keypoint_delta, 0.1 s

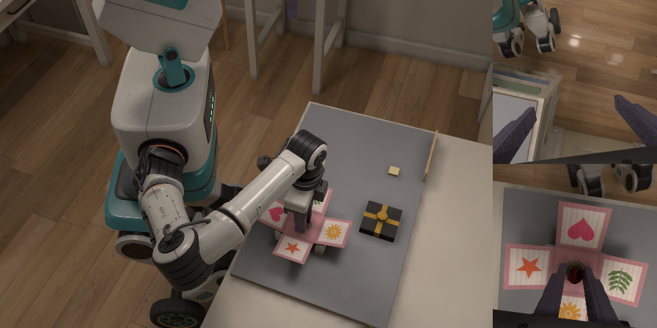R 62 982 592, 0 100 0, 39 0 92, 28. L 68 794 1184, 0 100 0, 3 0 100, 128. Base. Camera 1064, -5 79 61, 100 7 0

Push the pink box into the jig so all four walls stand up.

R500506500502500504498500496 L500500500 B500500500
